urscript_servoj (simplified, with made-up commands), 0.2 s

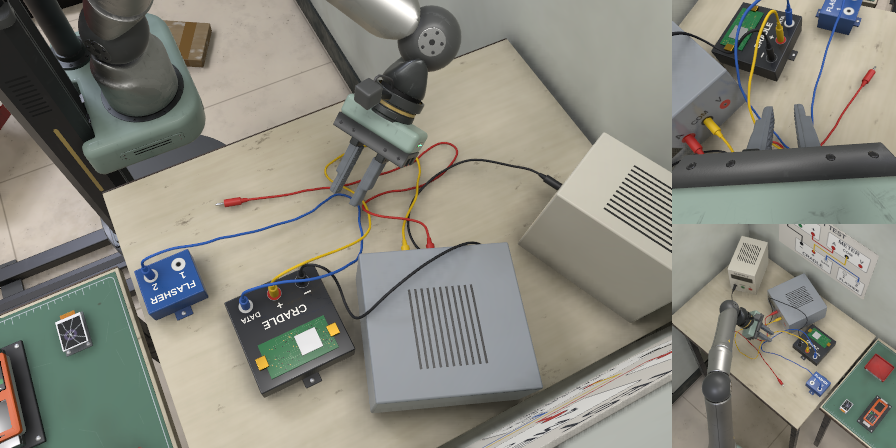R joints 48 27 -3 86 -43 82 -65, 257 -494 92, -63 -33 -71, -46 89 -1, 23. Torso joints 278. Base. Camera 80 -816 757, 19 38 -90, 91 -42 1
servoj([0.8310, 0.4669, -0.0504, 1.4934, -0.7513, 1.4339, -1.1401])
rq_move(202)
set_torso([0.278])
set_base([0.000, 0.000, 0.0000])

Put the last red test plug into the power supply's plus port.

servoj([0.8396, 0.4737, -0.0928, 1.4802, -0.6530, 1.5791, -1.0090])
set_base([0.000, 0.000, -0.0002])
